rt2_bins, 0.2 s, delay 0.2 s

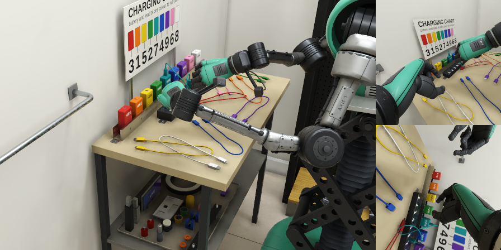R 489 121 146, 66 -43 -62, 54 84 0, 13, tips 15 28 124, 15 67 126, 6 44 74, -10 40 66, -21 39 59. L 459 302 163, 6 -61 -79, -79 45 -42, 14, tips 15 -26 125, 15 -67 125, 6 -44 75, -10 -40 66, -22 -39 59. Base. Camera 1 1328 744, 34 -80 -50, -91 -42 4

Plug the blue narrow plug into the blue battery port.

0 128 128 108 128 128 127 221 128 128 128 128 128 128 128 128 128 128 128 128 128 128 128 128 128 128 128 128 128 217 128 128 128 128 128 128 128 128 128 128 128 128 128 128 128 128 128 128
